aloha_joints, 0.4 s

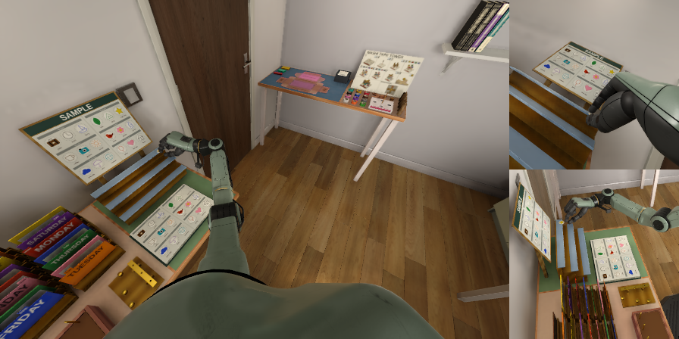R joints 23 43 55 86 -68 -76, 842 -51 153, 52 60 -61, 48 39 79, 0, tips 19 43 149, 22 69 150, 8 52 90, -14 48 80. Torso joints 544. Base. Camera 95 -45 722, 55 -38 -75, -57 -82 0
[0.394, 0.749, 0.958, 1.499, -1.191, -1.334, 0.00, 0.019, 0.043, 0.149, 0.022, 0.069, 0.150, 0.008, 0.052, 0.090, -0.014, 0.048, 0.080, 0.544, 0.000, 0.000, 0.000]

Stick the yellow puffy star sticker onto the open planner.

[0.389, 0.887, 0.621, 1.649, -1.206, -1.582, 0.00, 0.019, 0.044, 0.149, 0.021, 0.069, 0.150, 0.007, 0.052, 0.089, -0.013, 0.048, 0.080, 0.543, 0.000, 0.000, 0.000]
